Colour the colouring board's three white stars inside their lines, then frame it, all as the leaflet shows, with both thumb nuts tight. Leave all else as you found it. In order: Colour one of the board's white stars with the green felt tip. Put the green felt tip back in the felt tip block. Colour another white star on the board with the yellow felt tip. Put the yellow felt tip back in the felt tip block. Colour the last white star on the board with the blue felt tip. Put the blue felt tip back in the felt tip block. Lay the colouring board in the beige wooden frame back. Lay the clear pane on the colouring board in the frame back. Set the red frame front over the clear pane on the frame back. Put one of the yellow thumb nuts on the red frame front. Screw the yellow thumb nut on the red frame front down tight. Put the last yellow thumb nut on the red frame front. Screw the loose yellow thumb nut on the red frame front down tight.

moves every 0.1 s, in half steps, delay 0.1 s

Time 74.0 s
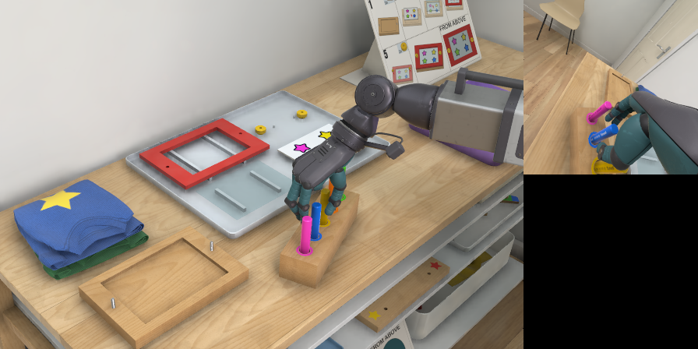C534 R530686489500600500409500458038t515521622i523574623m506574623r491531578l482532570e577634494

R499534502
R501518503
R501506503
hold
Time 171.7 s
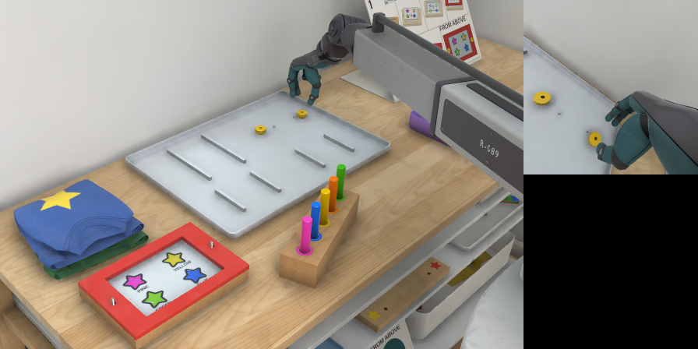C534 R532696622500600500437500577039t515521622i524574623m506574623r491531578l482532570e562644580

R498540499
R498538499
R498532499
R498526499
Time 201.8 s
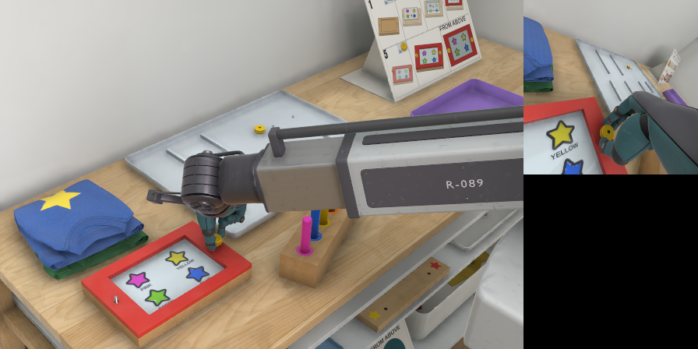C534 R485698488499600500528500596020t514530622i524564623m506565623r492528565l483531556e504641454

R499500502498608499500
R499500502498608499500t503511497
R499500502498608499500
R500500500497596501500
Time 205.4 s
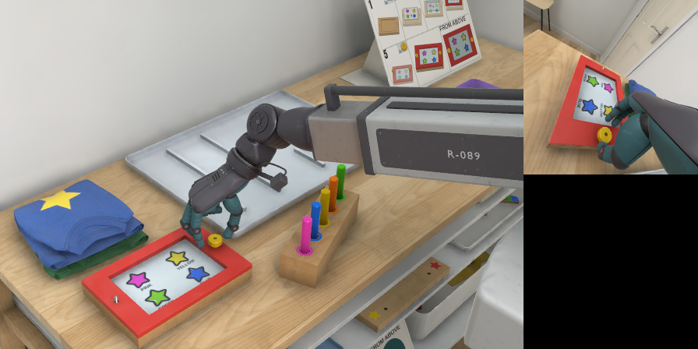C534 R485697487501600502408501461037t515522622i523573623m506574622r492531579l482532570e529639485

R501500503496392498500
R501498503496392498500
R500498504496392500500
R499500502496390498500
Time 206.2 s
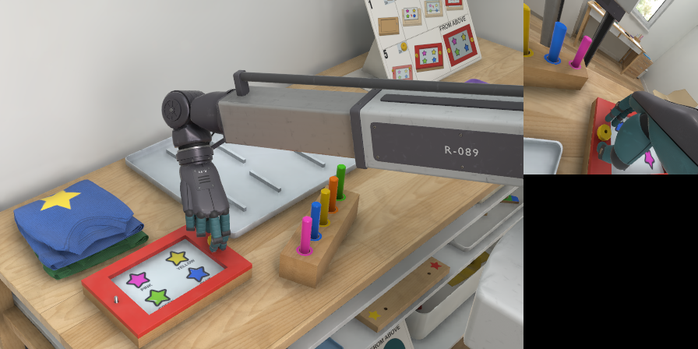C534 R485698487499600501541501409037t515522622i523573623m506574622r492531579l482532570e493641500

R499504502499472497500
hold
hold
hold
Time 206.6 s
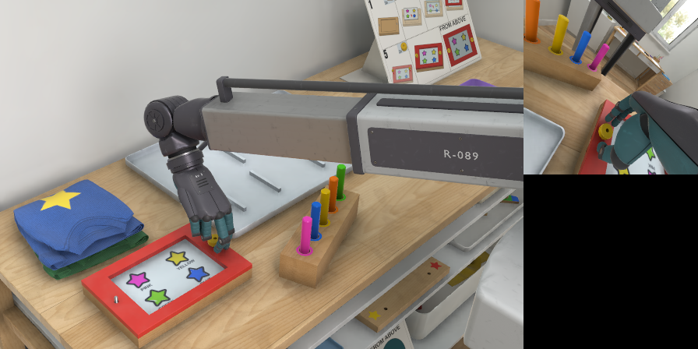C534 R485698487500600501559500419037t515522622i523573623m506574622r492531579l482532570e487642496

R503502504t500503500i500498500m500497500
R504502505t500506500i500495500m500494500
Rt500509500i500492500m500491500
R504500502500502500500i500492500
Rt501504499i500499500m500499500r500500498
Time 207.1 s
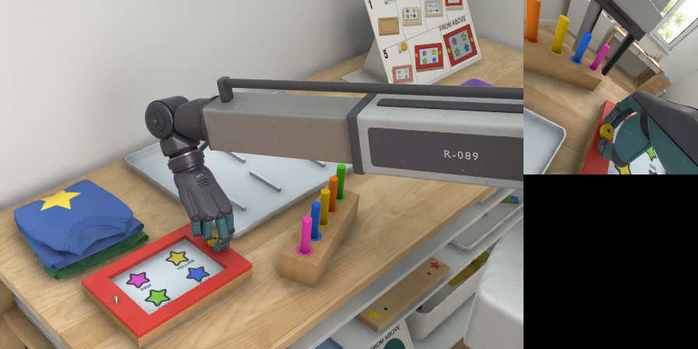C534 R486699488500600501559500419026t515527622i523568623m506568623r492531579l482532570e487642497

R501500503500506500500t501508497i500499499m500498498r500499496l501499497
R499498502500532500500t502511496i499498499m500496498
R502498501499560502500i499497499r500499496l502499496
R504498502499584502500i499496499m499494498r500499496l502500496
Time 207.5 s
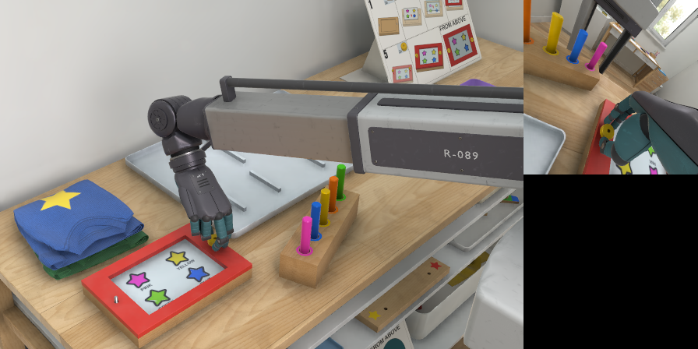C534 R486699488501600501549501413022t515530621i524567622m507567622r492531576l482532568e489642498

R502498501500602500500m499495499r500499496l502500496
R502498501500608500500r500499496l501499496
R502498501499608502500m500496499r500499496l500499496
R502498501501610503500r500499496l500499496
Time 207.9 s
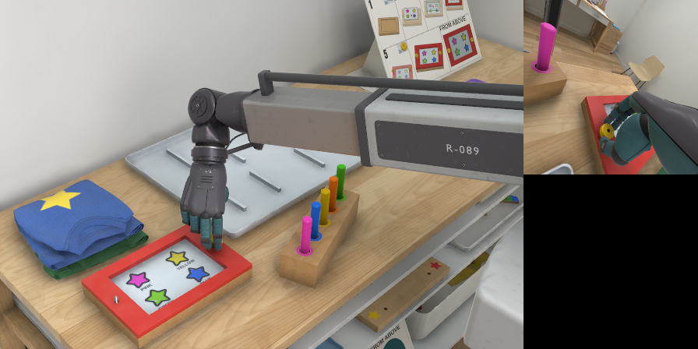C534 R486699488501600501481501402021t515530621i523566622m506565622r492530572l484531562e506642502

R500498500502610501500r500499496
R497498501502610501500r500499496l500501498
R497498501501610503500t501510497r500500496
R497498501501610503500m500498499l500501499
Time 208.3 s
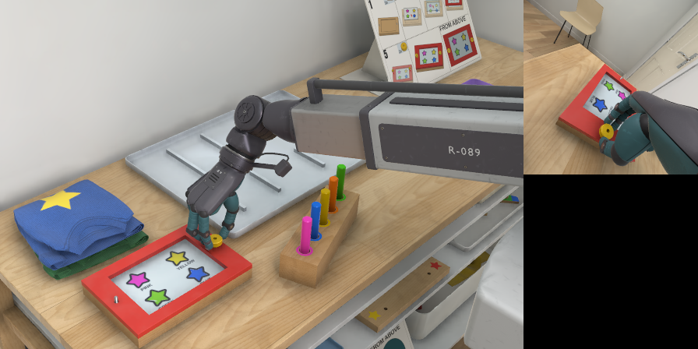C534 R486699488502600500415502447021t515530621i523566622m506564622r492528567l483530558e525641492

R496498500502610501500t501511497r500500497
R496498503503598499500i500497500r500500497
R498498504504588500500
R499498506504584502500
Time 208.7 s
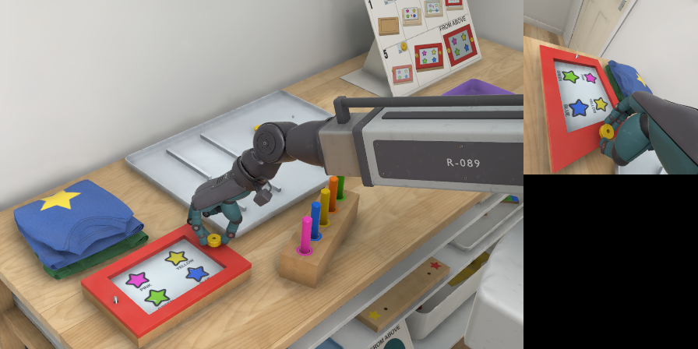C534 R486698488502600499402502522021t514530621i523566622m506564622r492528565l483531557e532640474

R500498504504582502500t502511497i499496499m500497499
R500498504503586499500
R500498504503592499500i499495499
R501500503504602500500
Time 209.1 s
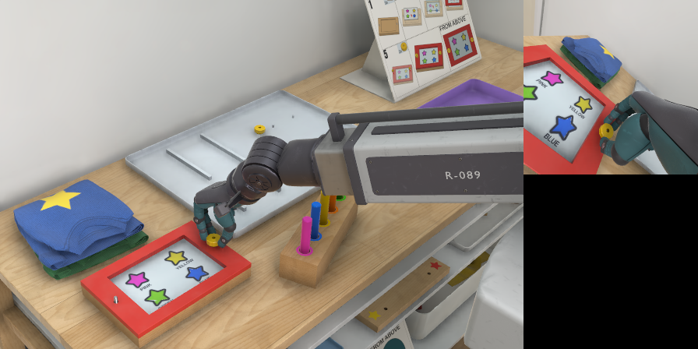C534 R486698488501600499434501575020t514530621i524566622m506564622r492528564l483531557e528639461

R502500501504610500500
R503500499503610499500
R502500501501610498500
R502498501501608498500
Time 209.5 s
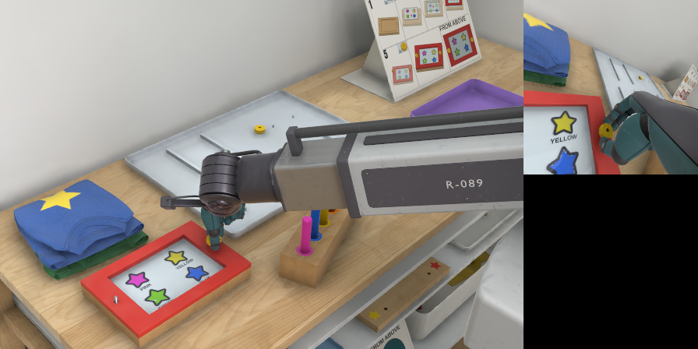C534 R486698488499600500506500600020t515530621i524566623m506564622r492528564l483531557e511641454

R501498503499610497500
R501500503499610497500
R501498503499608497500
R501498503499608497500
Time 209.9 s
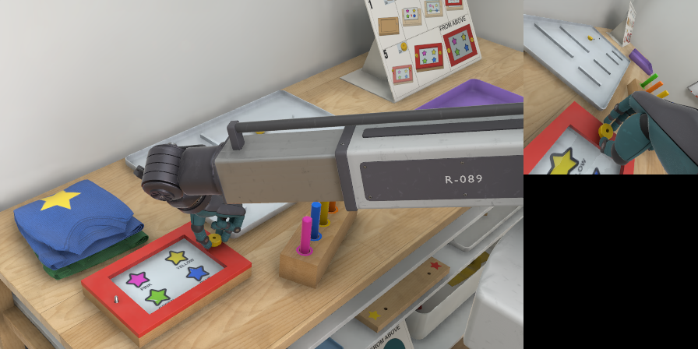C534 R486699488499600501577501563020t514530622i524566623m506564622r492528564l483531557e490641461

R503500504499598497500
R503502504498584499500
R503502504498556499500t503512496m500498500
R503500504
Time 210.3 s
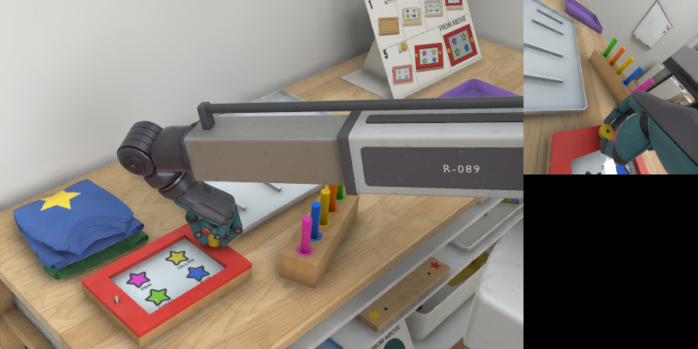C534 R486699488500600501600500496020t513530622i524565623m506564622r492528564l483531557e480642476

R502500501498504499500
hold
Rt504511496
Rt502505499i500498500m500499500r500500499
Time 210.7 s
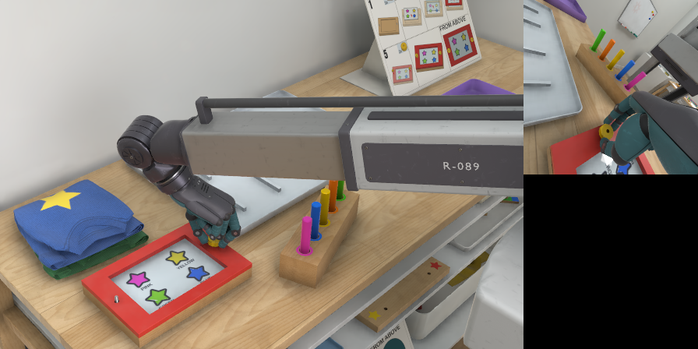C534 R486699488500600501599500485020t513530622i524565622m506564622r492528564l483531557e480642479

Rt499500500i500501500m500501500r500501500
R503500504499498502500t499500500r499500500
R503500504499496502500t500499500i500501500m500501500r500500499
R502496501500476500500i500501500m500501500r500500499
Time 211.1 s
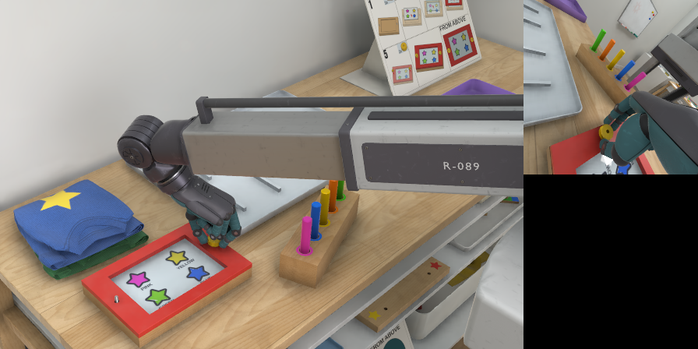C534 R486699488500600500599500486023t513528622i524566623m506565622r492529565l483531557e480642479

R500490500500448500500t501499500i500502500m500503500
R500490500500422500500t501495499i500506500m500507500r500500502l500500502
R501494503500402500500r500499505l500500508
R501500503500394500500t501496500m500505500r499501509l500500506
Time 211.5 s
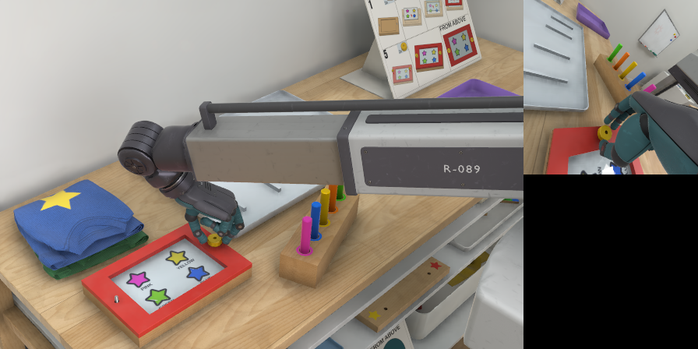C534 R486697488500600500598500521028t513526622i524569623m506568622r492529565l483531557e482641471

R502500501500392500500l500501508
R502500501500392500500t501500501
R502500501500390500500i500501500r500501503l499501504
R501500503499390502500r500501503l500501502
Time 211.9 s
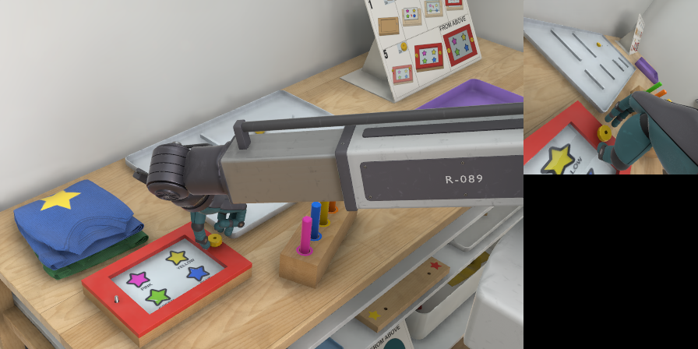C534 R486697488501600500553500585036t514522622i524572623m506573622r492530574l482532566e497640456

R500500504499390502500l500501502
R499500506499390502500r500501502l500500504
R499498506499390502500l500500503
R498498504498400504500
